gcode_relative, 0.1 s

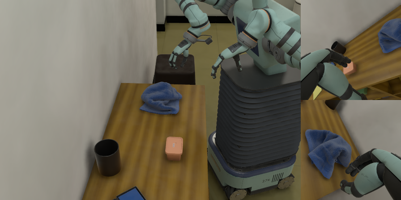R 486 56 106, 7 4 -100, 97 21 8, 18, tips 14 28 102, 17 56 104, 3 61 104. L 415 348 234, 0 0 -100, -100 0 0, 81, tips 13 10 103, 18 -89 104, 3 -90 105. Camera 893 1206 838, -18 -78 -60, -96 26 -4

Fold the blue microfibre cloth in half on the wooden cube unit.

T1 G91 G1 X0.3 Y4.6 Z-11.7 A0.1 B-0.3 C0.7 S25.2
T1 M100 (thumb) -1.4 -8.9 2.1
T1 M100 (index) 0.6 6.0 0.7
T1 M100 (middle) 0.0 1.4 1.3
